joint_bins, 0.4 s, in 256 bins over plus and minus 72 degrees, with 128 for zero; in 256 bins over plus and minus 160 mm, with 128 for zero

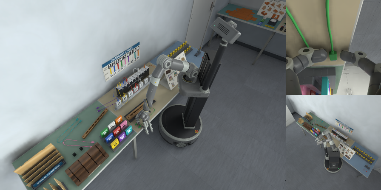R joints -25 51 14 106 118 -2 139, 541 407 7, 24 34 -91, -73 68 6, 23, tips 0 -24 157, 30 125 157, 0 22 160, -30 123 159. Torso joints 797. Base. Camera 492 1219 1442, 2 -65 -76, -100 -3 0

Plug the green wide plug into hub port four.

128 128 128 128 128 128 128 19 128 132 127 128 128 128 128 121 128 128 128 128 128 128 128 128
